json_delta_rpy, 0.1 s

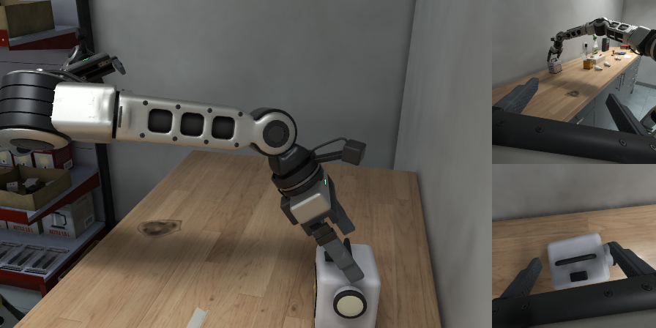R 564 -641 1035, 46 -34 -82, -60 -80 0, 110. L 408 101 1149, -4 -100 -7, -95 6 -30, 110. Camera 145 -1065 1410, 46 79 -39, 86 -50 0

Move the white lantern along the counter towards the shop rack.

{"right": {"grip": 0.64}}
